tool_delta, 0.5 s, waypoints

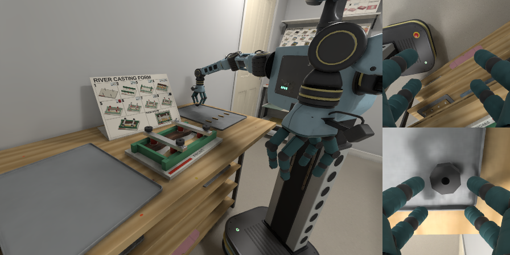R 73 341 1327, 0 100 0, -74 0 68, 42, tips 19 -29 131, 19 29 131, -19 29 131, -19 -29 131. L 222 204 293, 0 100 0, -98 0 -17, 56, tips 19 36 131, 19 -36 131, -19 -36 131, -19 36 131. Base. Camera 376, 1 39 92, 100 -4 0

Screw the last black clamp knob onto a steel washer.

R500499511500500500485t500510500i500495500m500492500r500509500 L500499500500500500501i500500500m500500500r500500500 B500500500
